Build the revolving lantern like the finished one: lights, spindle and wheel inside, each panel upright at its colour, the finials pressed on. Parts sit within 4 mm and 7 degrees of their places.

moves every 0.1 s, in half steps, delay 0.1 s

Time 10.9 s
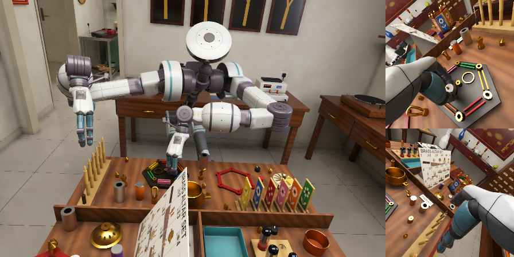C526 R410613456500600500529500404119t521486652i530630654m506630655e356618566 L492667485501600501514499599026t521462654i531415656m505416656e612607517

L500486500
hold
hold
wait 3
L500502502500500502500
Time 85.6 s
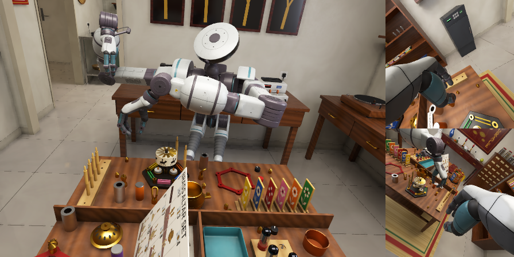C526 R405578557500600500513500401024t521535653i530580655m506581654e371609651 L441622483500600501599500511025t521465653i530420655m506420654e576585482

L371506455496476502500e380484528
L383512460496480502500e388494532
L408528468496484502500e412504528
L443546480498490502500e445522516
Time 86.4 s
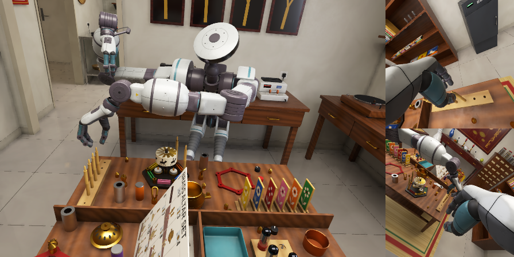C526 R405579557500600500513500401024t521535653i530580655m506581654e371608651 L411631472500600500595500530025t521465653i530420655m506420654e549586488

hold
hold
hold
hold
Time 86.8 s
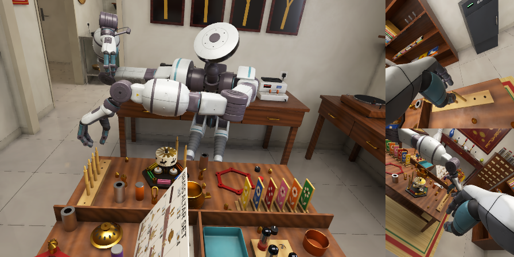C526 R405579558500600500513500401024t521535653i530580655m506581654e371608652 L411631472500600500595500530025t521465653i530420655m506420654e550586488

L500500500
L500508500
L498528500
L498550500
L500568500
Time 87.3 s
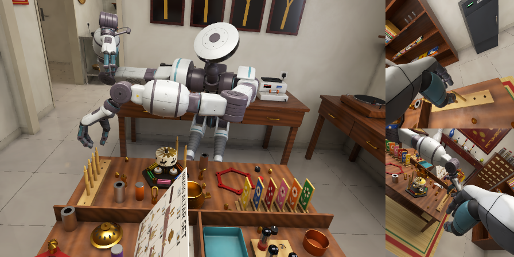C526 R405578558500600500513500401024t521535653i530580655m506581654e371608652 L411634472500600500595500530025t521465653i530420655m506420654e550589488

L502574500e504536496
L502564500e504528496
L500540500
L500520500
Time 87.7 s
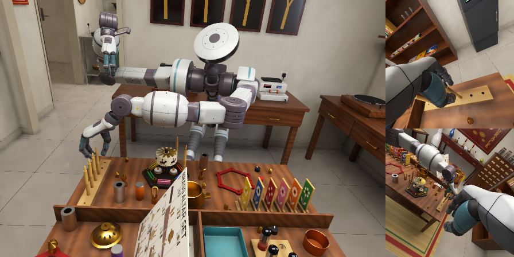C526 R405579557500600500513500401024t521535653i530580655m506581654e371609651 L411648472500600500595500530025t521465653i530420655m506420654e550595487

hold
hold
hold
Lt499498501i500503500m500503500
Lt500496500i500504499m500505498
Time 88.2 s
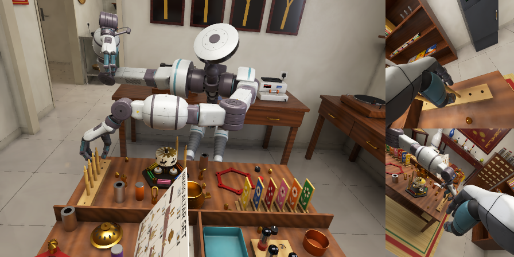C526 R405578558500600500513500401024t521535653i530580655m506581654e371609651 L411649472500600500595500530024t521465653i530420655m506420654e550596487

Lt500495500i500504499m500505498
Lt501494499i500505499m500505498
Lt501494499m500504499
Lt501494499i500504499m500504499
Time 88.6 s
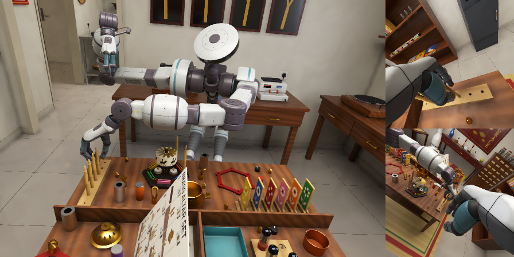C526 R405578558500600500513500401024t521535653i530580655m506581654e371609651 L411649472500600500595500530013t522459653i530426654m506426652e550596487

Lt501495500i500504499m500504499
Lt500496500i500504499m500504499
Lt500495500i500504499m501504499
Lt500494499i500504499m501504499
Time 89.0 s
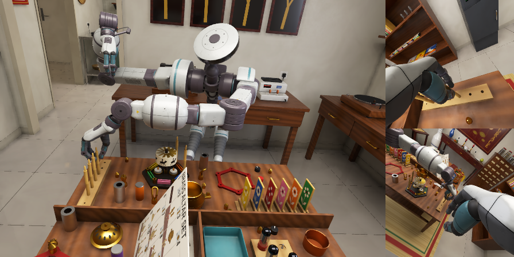C526 R405578558500600500513500401024t521535653i530580655m506581654e371609651 L411649472500600500595500530004t522454653i530430653m505430651e550596487

Lt500493498m501504498
Lt499490497i499503499m500505498
L500496500i499504499m500505497
L500482500t499489496
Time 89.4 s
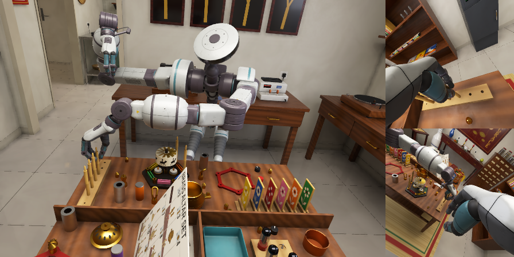C526 R405578557500600500513500401024t521535653i530580655m506581654e371609651 L411649472500600500595500530001t522452653i530431653m506431651e550596487

L500462500m500504498
L506436500
L516418499e516452499
L540412493
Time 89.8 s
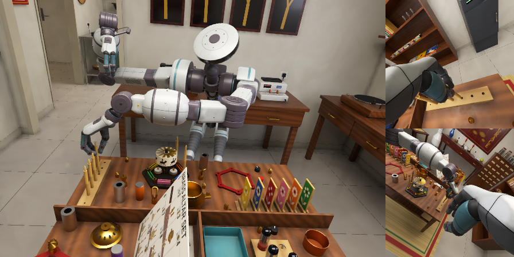C526 R405579557500600500513500401024t521535653i530580655m506581654e371609651 L412637472500600500595500530000t522451652i530431653m505430651e551590487

L567420489
L599440483e590476474
L617456480502502500500e615478474
L629476479e625494476
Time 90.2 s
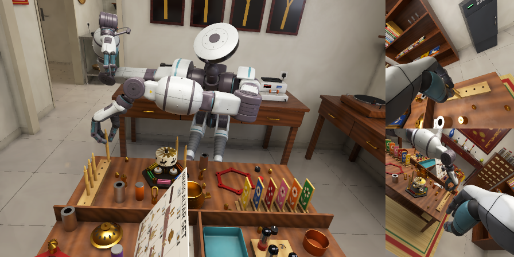C526 R405579557500600500513500401024t521535653i530580655m506581654e371609651 L430624470500600499596501529000t522451652i530431653m505430651e569584483

L633484479e627502481
L635500481502502498500e629512487
L635498479e628506495
L635502481502502498500e626514502
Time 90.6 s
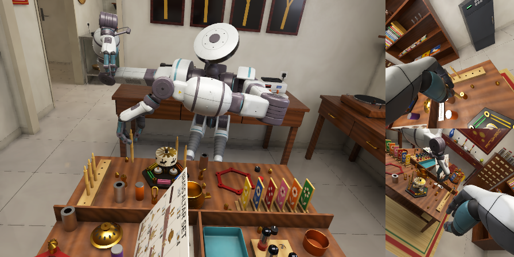C526 R405578557500600500513500401024t521535653i530580655m506581654e371609651 L456622466499600499596501528000t522451652i530431653m505430651e595584481

L635504479e629512509
L635508479502502498500e625516516
L629516479e618522520
L609536485502502498500e602532521
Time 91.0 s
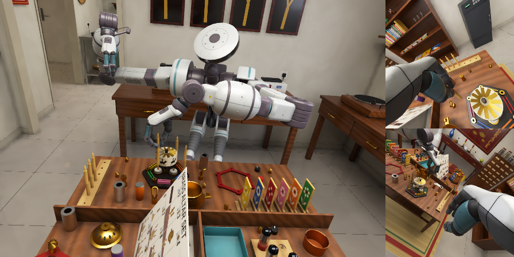C526 R405578558500600500513500401024t521535653i530580655m506581654e371609651 L484623463499600499596501527000t522451652i530431653m505430651e621588485

L581552489e575530519
L546558493e543530511
L520552497e518528505
L504532500e506516502
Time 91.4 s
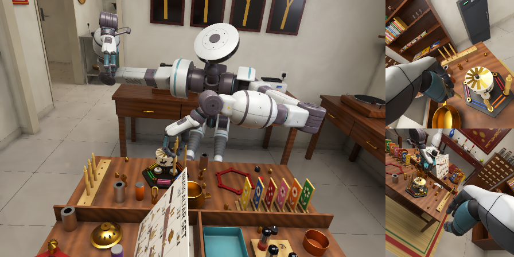C526 R405578558500600500513500401024t521535653i530580655m506581654e371609651 L495634461500600500596500527000t522451652i530431653m505430651e632594488

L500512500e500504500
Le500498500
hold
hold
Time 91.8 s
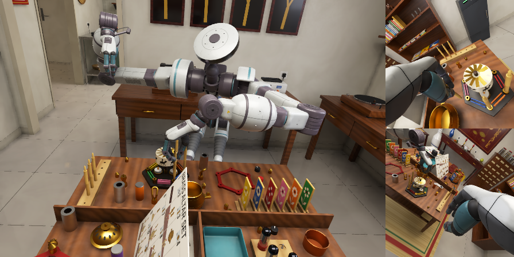C526 R405578558500600500513500401024t521535653i530580655m506581654e371608651 L495635461500600500596500527000t522451652i530431653m505430651e632594488

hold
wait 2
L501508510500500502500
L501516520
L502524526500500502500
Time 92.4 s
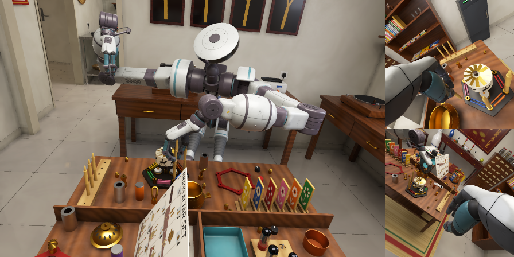C526 R405578557500600500513500401024t521535653i530580655m506581654e371608651 L495636463499600500596501527000t522451652i530431653m505430651e633596488

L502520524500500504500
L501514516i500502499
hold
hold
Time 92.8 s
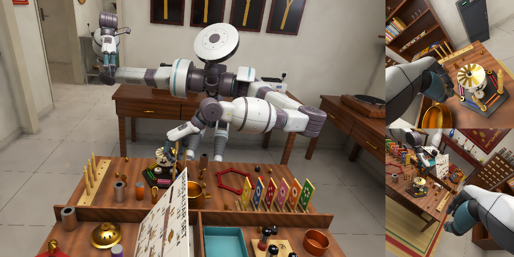C526 R405578558500600500513500401024t521535653i530580655m506581654e371608651 L495640466497600500596503527000t523450652i530432653m505430652e634598489

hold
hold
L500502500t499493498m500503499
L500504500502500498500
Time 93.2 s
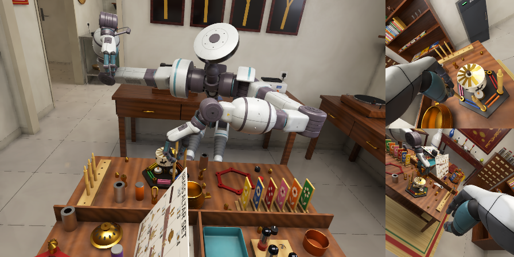C526 R405578558500600500513500401024t521535653i530580655m506581654e371608651 L495640467498600500596502527000t523450652i530431653m505430652e634598489

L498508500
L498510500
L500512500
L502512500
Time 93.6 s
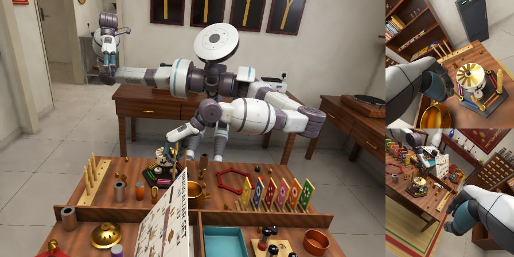C526 R405578557500600500513500401024t521535653i530580655m506581654e371608651 L495641467498600501596501527000t523449652i530432652m504429652e634599489

L502512500
L500500500
hold
hold
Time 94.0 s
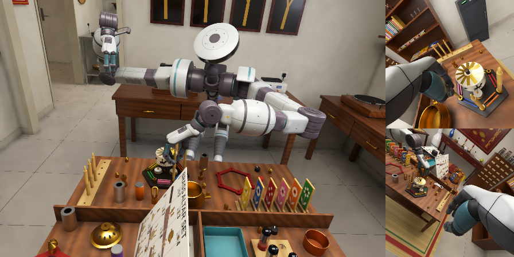C526 R405578558500600500513500401024t521535653i530580655m506581654e371608651 L495642467498600501596501527000t523449652i530432652m504429652e634599489

hold
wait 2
L500490500
L500482498
L501476490
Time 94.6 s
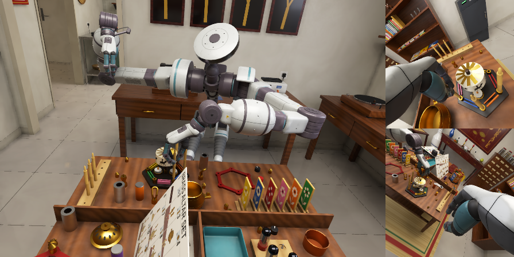C526 R405578557500600500513500401024t521535653i530580655m506581654e371608651 L495641467498600501596501527000t523449652i530432652m504429652e634598488

L501478480
L502478474
L502480476
L501486486
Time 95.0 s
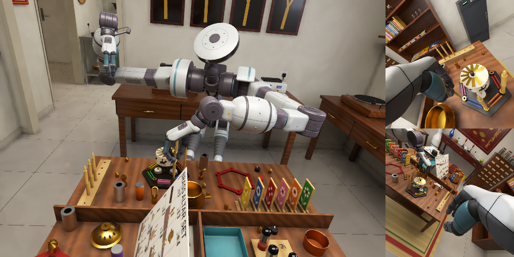C526 R405578557500600500513500401024t521535653i530580655m506581654e371608651 L495636463498600501596501527000t523449652i530432652m504429652e633597488

hold
hold
L500500500
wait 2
L499510510500500498500
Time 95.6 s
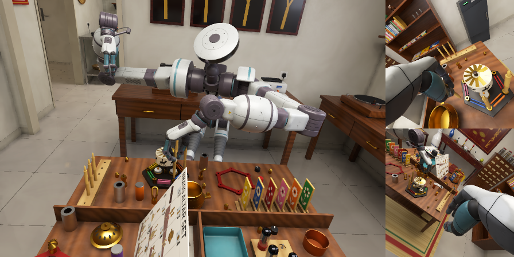C526 R405578557500600500513500401024t521535653i530580655m506581654e371608651 L496635461498600501596501527000t523449652i530432652m504429652e633597488

L499518520502500496500
L498524524
L497520520502500498500e500500500
L499514514
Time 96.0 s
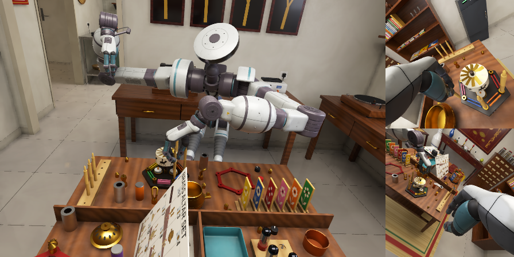C526 R405578558500600500513500401024t521535653i530580655m506581654e371608651 L495638465500600501596499527000t523449652i530432652m504429652e632597488

L500504506502500500500
hold
hold
hold
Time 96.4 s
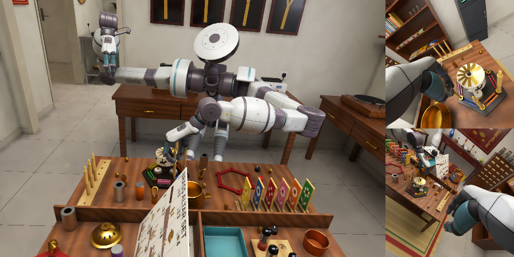C526 R405578557500600500513500401024t521535653i530580655m506581654e371608651 L495640466501600503596499527000t523449652i530432652m504429652e633597488

L500502500
L500506500502500500500
L500510500
L500510500
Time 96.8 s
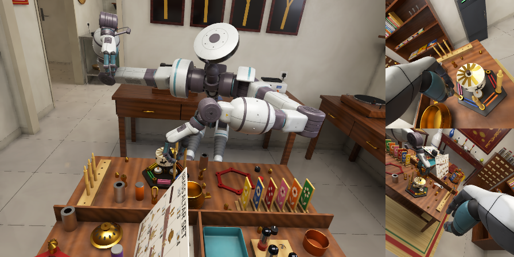C526 R405578558500600500513500401024t521535653i530580655m506581654e371608651 L495641466501600504596499527000t523449652i530432652m504429652e633598488

L500510500
L500510500
L500512500
L500500500
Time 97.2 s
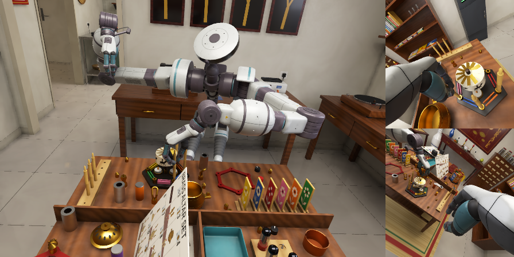C526 R405578558500600500513500401024t521535653i530580655m506581654e371608651 L495642466500600503596499527000t523449652i530432652m504429652e633599488

hold
hold
hold
hold
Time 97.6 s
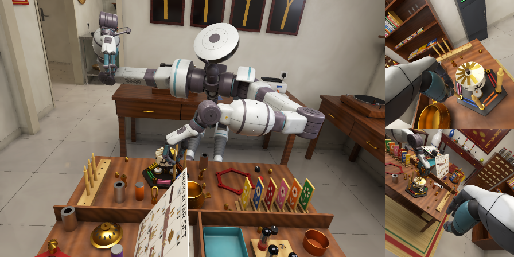C526 R405578557500600500513500401024t521535653i530580655m506581654e371608651 L495642466501600503596499527000t523449652i530432652m504429652e633599488

hold
hold
L500500500500500498500
L500502500
L500504500
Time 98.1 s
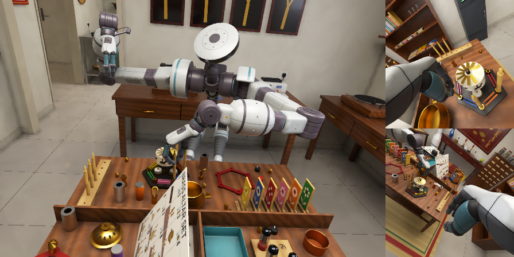C526 R405578557500600500513500401024t521535653i530580655m506581654e371608651 L495642466501600503596498527000t523449652i530432652m504429652e632599488

L500508500
L500510500
L500514500
L500512500
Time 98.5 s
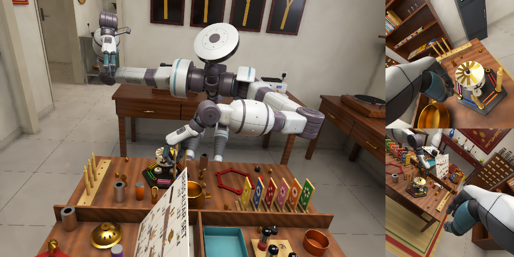C526 R405578558500600500513500401024t521535653i530580655m506581654e371608651 L495643466501600503596498527000t523449652i530432652m504429652e632599488

L500512500
L500512500
L500512500
L500510500
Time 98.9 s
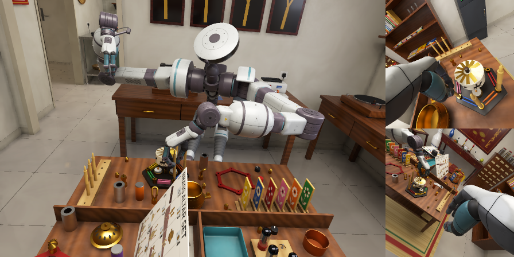C526 R405578558500600500513500401024t521535653i530580655m506581654e371608651 L495645466501600503596498527000t523449652i530432652m504428652e632601488

hold
hold
hold
L500496500
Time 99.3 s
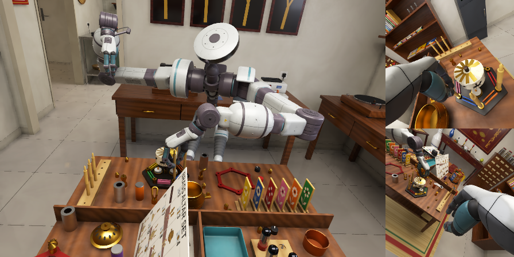C526 R405578558500600500513500401024t521535653i530580655m506581654e371608651 L495646466501600503596498527000t523449652i530432652m504428652e632601488

L500490500
L500482494
L501478488
L501476484
